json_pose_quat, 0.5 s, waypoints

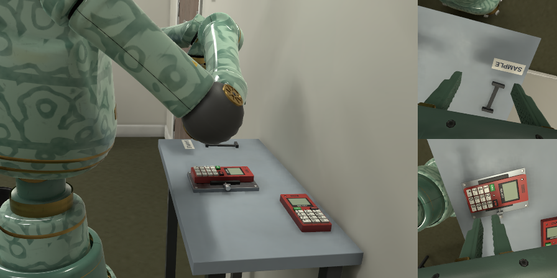R 360 -8 899, 1 2 -100, 100 1 1, 15. L 353 225 881, 0 -1 -100, -2 100 -1, 77. Base. Camera 160 -924 1196, 19 93 -31, 98 -18 6
{"right": {"position": [0.360, -0.008, 0.899], "rotation": [0.001, -0.703, -0.711, -0.011], "gripper": 0.015}, "left": {"position": [0.353, 0.225, 0.881], "rotation": [0.001, -0.010, 1.000, -0.007], "gripper": 0.077}, "base": [0.000, 0.000, 0.000]}

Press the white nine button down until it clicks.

{"right": {"position": [0.384, -0.058, 0.942], "rotation": [0.002, -0.706, -0.708, 0.001], "gripper": 0.106}, "left": {"rotation": [0.000, -0.007, 1.000, 0.000], "gripper": 0.110}, "base": [-0.001, 0.000, -0.001]}
